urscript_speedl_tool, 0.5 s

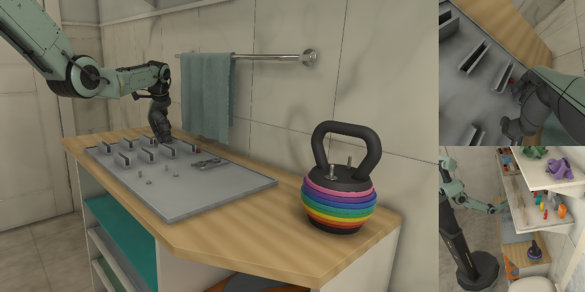R -210 308 1102, 31 94 -16, -44 30 85, 42, tips 19 14 143, 19 98 145, 8 53 89, -13 48 80. Base. Camera 345, 0 29 96, 100 -1 0

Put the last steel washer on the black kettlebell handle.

speedl(in_tool([-0.004, -0.080, 0.028, 0.00, 0.00, 0.00]), a=5)
rq_move(163)
set_thumb([0.000, 0.000, 0.000])
set_index([0.000, 0.000, 0.000])
set_middle([0.000, 0.000, 0.000])
set_ring([0.000, 0.000, 0.000])
set_base([0.000, 0.000, 0.000])
